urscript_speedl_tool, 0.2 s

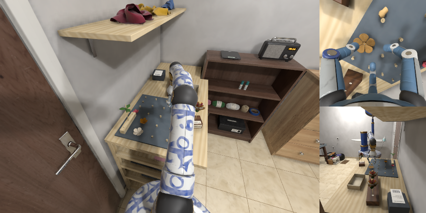R 92 561 698, 0 100 -2, -99 0 12, 61, tips 0 -44 146, 31 18 145, -31 18 146. Base. Camera 1504, 0 65 76, 100 0 0

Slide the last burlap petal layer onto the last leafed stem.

speedl(in_tool([-0.043, -0.076, 0.062, 0.03, -0.02, 0.07]), a=5)
rq_move(124)
set_thumb([0.000, -0.016, 0.002])
set_index([0.036, 0.022, 0.006])
set_middle([-0.039, 0.022, 0.006])
set_base([0.000, 0.000, 0.00])
